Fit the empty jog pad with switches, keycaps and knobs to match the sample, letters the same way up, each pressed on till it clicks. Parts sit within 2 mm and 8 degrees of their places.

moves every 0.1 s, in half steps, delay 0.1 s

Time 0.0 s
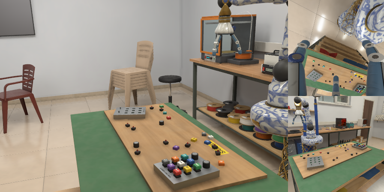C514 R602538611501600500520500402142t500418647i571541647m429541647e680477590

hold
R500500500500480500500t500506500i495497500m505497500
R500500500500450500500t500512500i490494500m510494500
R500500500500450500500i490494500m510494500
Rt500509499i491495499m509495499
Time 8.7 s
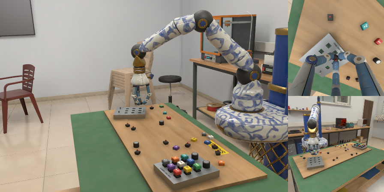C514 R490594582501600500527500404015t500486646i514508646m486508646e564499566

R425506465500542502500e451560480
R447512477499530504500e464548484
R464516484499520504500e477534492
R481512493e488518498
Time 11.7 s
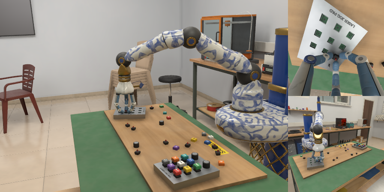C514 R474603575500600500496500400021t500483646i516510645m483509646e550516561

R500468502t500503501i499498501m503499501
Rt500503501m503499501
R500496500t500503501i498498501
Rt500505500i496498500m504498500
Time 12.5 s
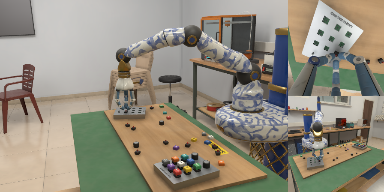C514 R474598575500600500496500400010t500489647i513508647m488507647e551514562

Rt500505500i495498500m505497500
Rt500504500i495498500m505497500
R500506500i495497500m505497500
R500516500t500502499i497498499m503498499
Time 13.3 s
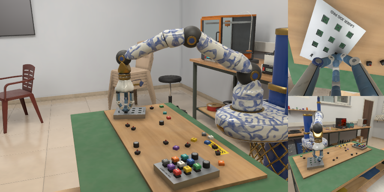C514 R474600575499600500496500400000t500495647i507504647m494504647e551515562

R500520498
hold
hold
R501500496t500503498i496498498m504498498
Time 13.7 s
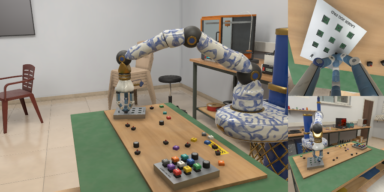C514 R474601576499600500495500400000t500496647i507503647m494503647e551515562

R501482494498498498500t500501500i499500500m501500500
R501476482498492498500t500499500i502501500m499501500
R505476468500482500500t500495500i504502500m496502500
R507486448502470500500t500490499i508504499m492504499
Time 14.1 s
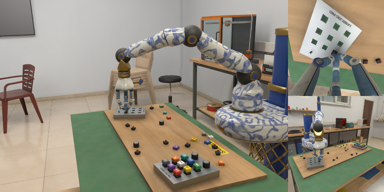C514 R474597573500600500500500400000t500494648i508504647m493504648e551514562

R508494430500460500500t500486499i512507500m489506499
R508500416500452500500t500487499m490506500
R509502408500446500500i506504500e511496461
R511508413500450500500
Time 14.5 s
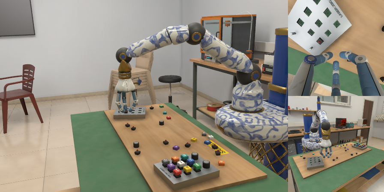C514 R476596558500600500531500405024t500480647i518510647m483510647e554511557

R508516426500458498500
R504520450500470500500
R501520468500480500500
R503512482
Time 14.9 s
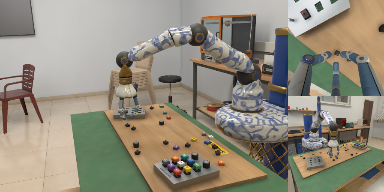C514 R478600544500600500556500417028t500478646i519511646m481511647e555512551

hold
hold
R500500502
hold
hold
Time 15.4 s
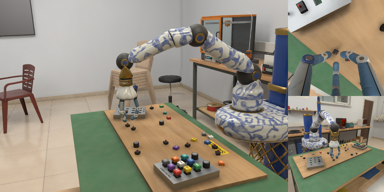C514 R478601542500600500558500418028t500478646i519511646m481511647e555513550

R500500500
hold
R500502500
R502512500
R502522502500498500500
R500528502
R500528500
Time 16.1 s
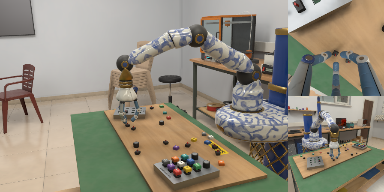C514 R478603542500600500558500419028t500478646i519511646m481511647e554514550

R500522500
R500514500
hold
R500502500
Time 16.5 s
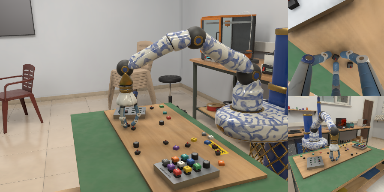C514 R478608543500600500559500419028t500478646i519511646m481511647e553515550

Rt500502500i498499500m503498499
Rt500504500i496498500m505497499
Rt500504500m505497500
Rt500504500i496498500m504498500
Rt500504500i496498500m504498500
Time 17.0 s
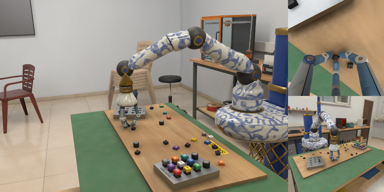C514 R478608543500600500558500419021t500481646i516509646m485509646e553516550

Rt500504500i496498500m504498500
Rt500501500i499499500m501499500
Rt500503498i495497497m505497497
Rt500506497i491495495m509495495
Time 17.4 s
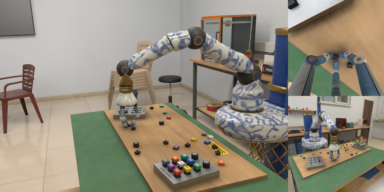C514 R478608542500600500558500419017t500484647i515509647m486508647e553515550

hold
Ri492496496m508496496
hold
hold
R502480500
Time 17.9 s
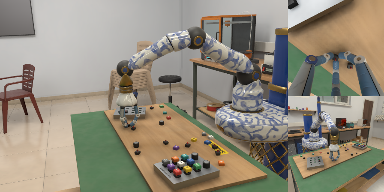C514 R478608543500600500558500419015t500484646i514508646m487507646e553516550

R502460502500502500500
R499448518500510500500
R495448540500518500500
R495460566500528500500
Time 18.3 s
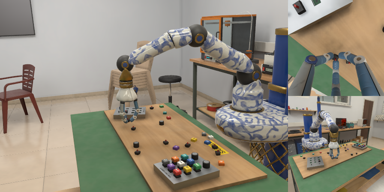C514 R478601544500600500556500417015t500484646i514508646m487507646e555513551

R494472586500538500500
R492486606498548500500
R491496616500554500500e488508538
R492502608500550500500e485512532
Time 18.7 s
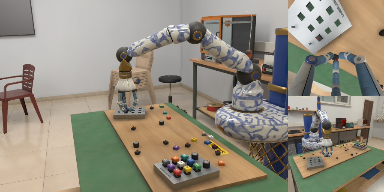C514 R476595561500600500532500405015t500484646i514508646m487507646e555510558

R493504588500542500500
R495510564500530500500
R499516544502520500500
R499514520
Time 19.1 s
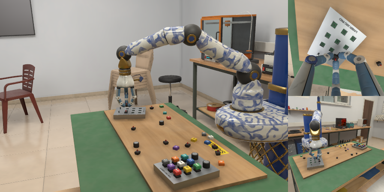C514 R474596581500600500501500400015t500484646i514508646m487507646e551513565

hold
R500502500500500500500
hold
hold
hold
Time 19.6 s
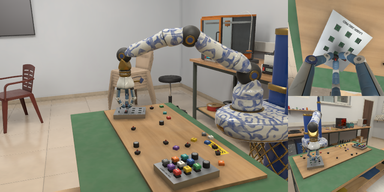C514 R474598584500600500496500400015t500484646i514508646m487507646e551514566

hold
R498510500500508500500m508497496
R498520498500514500500
R498520498
R500512500
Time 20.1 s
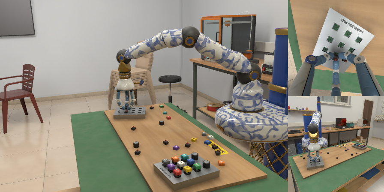C514 R474601583500600500490500400015t500484646i514508646m487507646e550515565

R500508502
hold
R500502500
hold
hold
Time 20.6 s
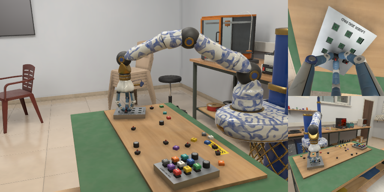C514 R474602583500600500490500400015t500484646i514508646m487507646e549516565

Rt500502499i496498498m504499498
Rt500501500i500500501m501500500
Rt500499500i501501500m499500500
Rt500498500i502501500m499501500
Rt500498500i502501500m498501500
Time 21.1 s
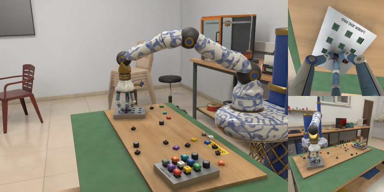C514 R474602583500600500490500400017t500483647i515508647m486508647e549516565

Rt500498500i502501500
Ri502501500
Rt500498500m498501500
R502490500i502501501m498502500
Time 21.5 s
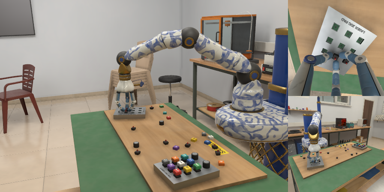C514 R474602583500600500490500400020t500481646i516509646m485508646e549516565

R502472502
R501468504t500504500i497499500m503498500
Ri495498500
Rt500505500
